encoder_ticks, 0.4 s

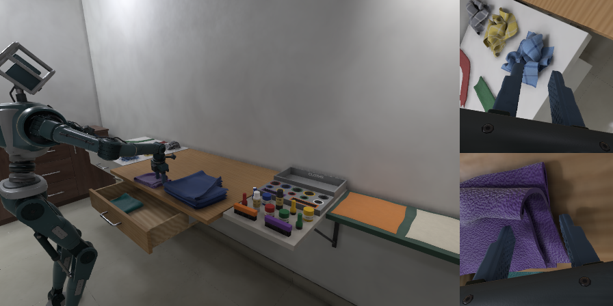R joints 59 57 -73 78 -93 67 17, 513 -352 858, 11 23 -97, 0 -97 -23, 50. L joints 104 81 -129 138 16 -44 -166, 443 261 1003, 79 -19 -58, -61 -29 -74, 29. Torso joints 444. Base. Camera -189 -1526 1403, 71 64 -29, 66 -75 -1
2720,2702,1216,2938,989,2813,2243,50,3236,2968,582,3614,2229,1550,155,29,444,0,0,2048

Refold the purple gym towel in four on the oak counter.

2757,2716,1210,2973,948,2860,2280,50,3236,2968,582,3614,2229,1550,154,29,444,0,0,2048
